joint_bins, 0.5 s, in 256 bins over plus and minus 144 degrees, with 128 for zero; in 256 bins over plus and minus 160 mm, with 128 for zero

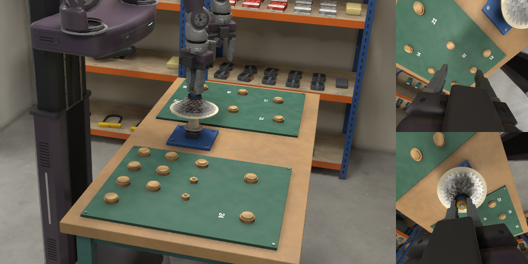R joints -31 25 42 100 -1 14 140, 343 -22 165, 1 0 -100, -95 31 0, 23. L joints 6 15 41 112 0 11 -62, 345 216 197, 1 0 -100, -83 -56 -1, 67. Torso joints 911. Base. Camera 863 -1600 793, -28 86 -42, 95 32 4

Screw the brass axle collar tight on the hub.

128 128 128 128 127 128 130 39 128 128 128 128 128 128 128 182 128 128 128 128
